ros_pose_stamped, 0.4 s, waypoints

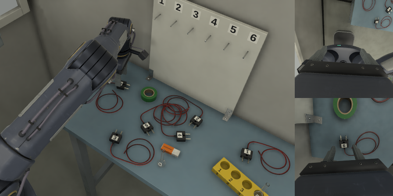R 638 -152 50, 0 0 -100, -97 -24 0, 55. L 306 21 394, 0 0 -100, 0 -100 0, 110. Camera 8 -596 853, 57 30 -77, 51 -86 4
right_pose: {position: {x: 0.6382, y: -0.1516, z: 0.0501}, orientation: {x: -0.786, y: 0.618, z: 0.001, w: 0.000}}
right_gripper: {position: 0.0552}
left_pose: {position: {x: 0.3059, y: 0.0214, z: 0.3939}, orientation: {x: -1.000, y: 0.000, z: 0.001, w: 0.000}}
left_gripper: {position: 0.1100}

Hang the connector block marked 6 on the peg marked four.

right_pose: {position: {x: 0.6375, y: -0.1531, z: 0.0168}, orientation: {x: -0.786, y: 0.618, z: 0.001, w: 0.001}}
left_pose: {position: {x: 0.3058, y: 0.0213, z: 0.3938}, orientation: {x: -1.000, y: 0.000, z: 0.000, w: 0.000}}
